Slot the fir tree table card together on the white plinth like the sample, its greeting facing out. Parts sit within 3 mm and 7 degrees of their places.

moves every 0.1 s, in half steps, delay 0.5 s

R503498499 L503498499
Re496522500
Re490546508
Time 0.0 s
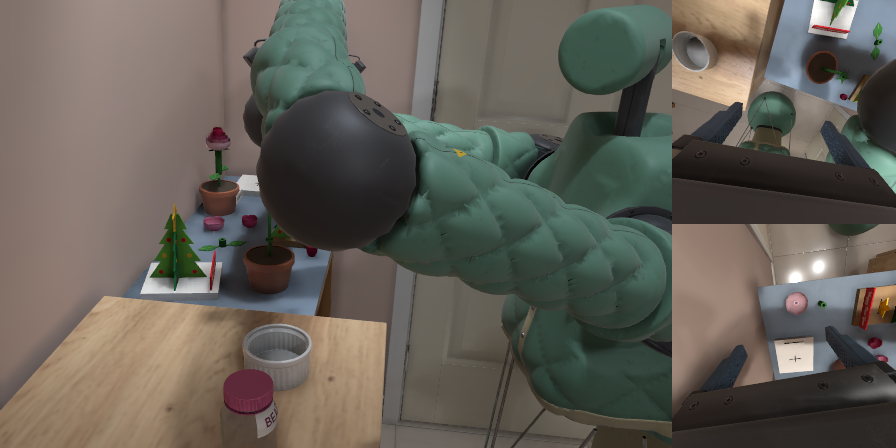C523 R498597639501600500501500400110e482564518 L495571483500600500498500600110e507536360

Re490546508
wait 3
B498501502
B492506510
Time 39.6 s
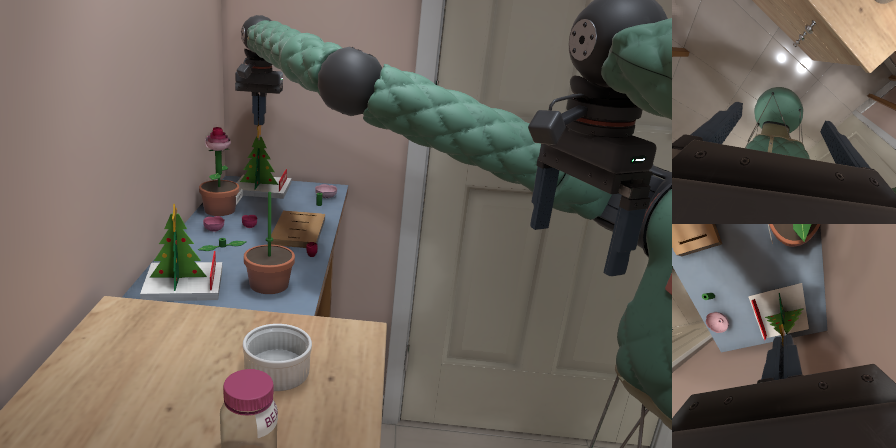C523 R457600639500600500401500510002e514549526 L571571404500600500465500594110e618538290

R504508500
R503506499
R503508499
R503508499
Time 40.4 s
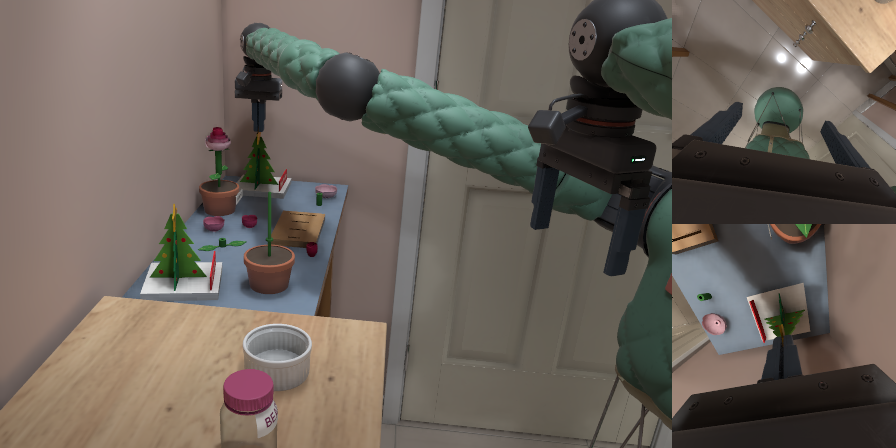C523 R457605639501600500401501510002e513551526 L571571404500600500465500594110e618538290

hold
hold
hold
R503496499
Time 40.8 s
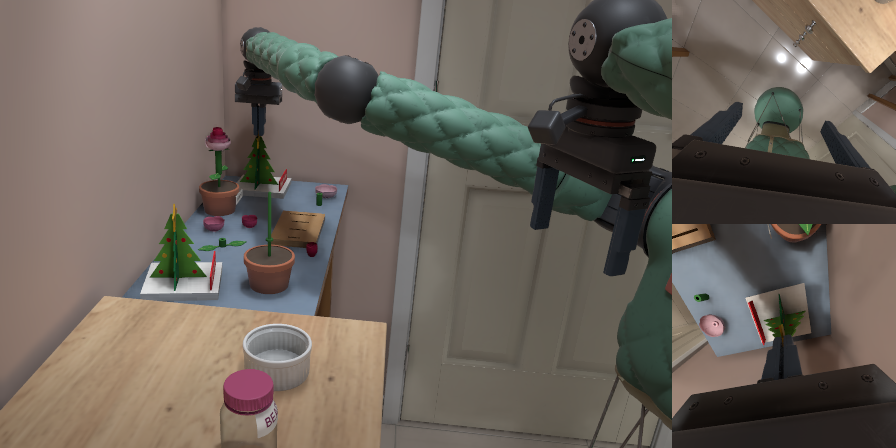C523 R457607639501600500401501510002e512552525 L571571404500600500465500594110e618538290

hold
hold
hold
hold
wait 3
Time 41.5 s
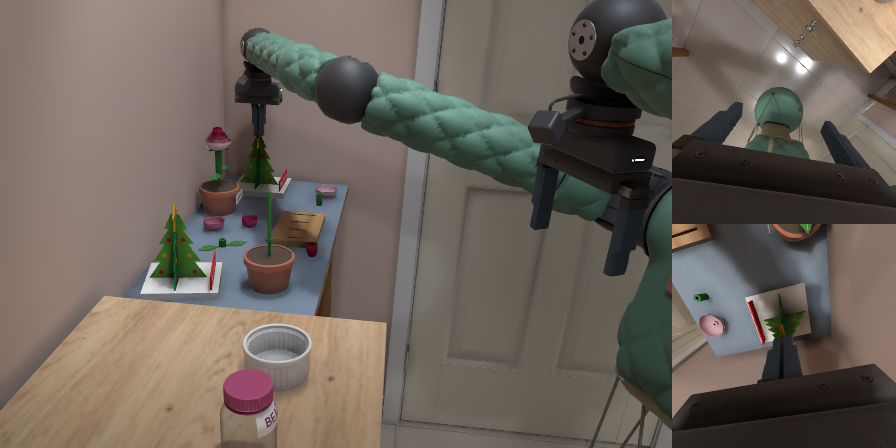C523 R457607639501600500401501510002e512552526 L571571404500600500465500594110e618538290

R503496499500500500522
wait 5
R504490498
R504476498
R505456496
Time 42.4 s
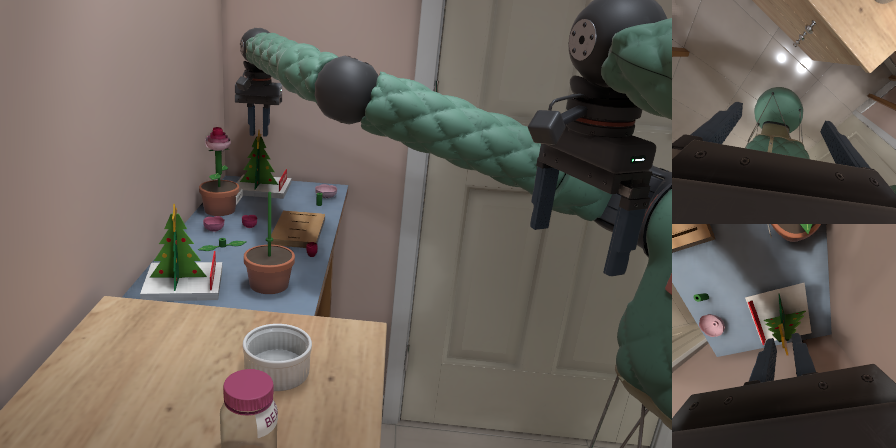C523 R457607639501600500401501510024e512552526 L571571404500600500465500594110e618538290

R511436490
R519424486499500502540
R525432480499500502540
R526452481500500500540
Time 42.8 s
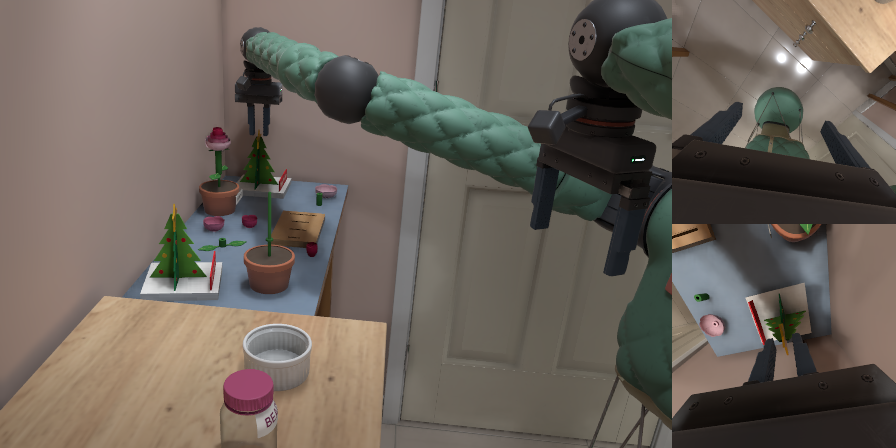C523 R457606639501600500401501510024e512552526 L571571404500600500465500594110e618538290

R516476486501500498534
R508492495
R503498499500500500500
R503496499
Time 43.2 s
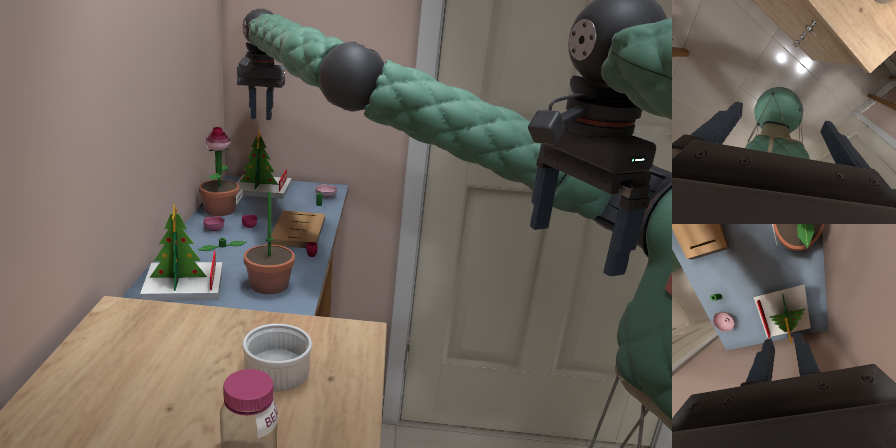C523 R460594637500600499401500510039e514546524 L571571404500600500465500594110e618538290

hold
hold
hold
hold
